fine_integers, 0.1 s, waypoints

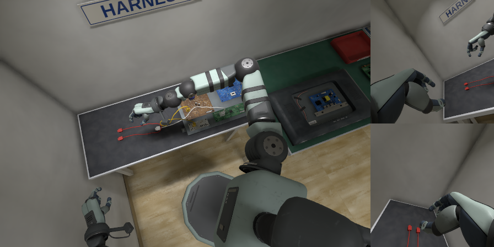R 560 -206 219, 26 47 -84, 92 14 36, 17, tips 13 19 104, 13 60 105, 5 36 62, -8 34 55. L 522 96 293, 20 -46 -87, -81 41 -41, 21, tips 13 -16 104, 13 -63 105, 5 -37 62, -8 -34 55. Base. Camera 270 -3 985, 11 -33 -94, -94 -35 1
55971,-20590,21874,-18106,-23009,-8441,1665,1285,1899,10439,1305,6024,10529,509,3624,6172,-840,3407,5468,52247,9640,29299,14719,-25938,7975,2117,1261,-1617,10447,1265,-6303,10526,518,-3684,6248,-826,-3370,5527,0,0,0

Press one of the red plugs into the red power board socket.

58330,-19535,19904,-19495,-21054,-9119,1829,1283,1767,10475,1261,6140,10561,505,3622,6279,-840,3418,5582,52141,9632,29370,14654,-26039,7983,2093,1278,-1643,10448,1258,-6306,10526,513,-3699,6282,-825,-3338,5586,-30,4,-2
